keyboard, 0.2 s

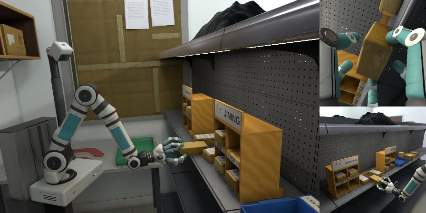R 88 457 1052, 98 -14 11, 5 80 60, 78, tips 0 -46 147, 45 -15 147, 28 38 147, -28 38 146, -45 -14 147. Base. Camera 479, -1 21 98, 100 6 0

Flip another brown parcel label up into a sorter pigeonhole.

> d1 x19 thumb 0 7 0 index 7 -2 0 middle -4 -6 0 little 6 2 0
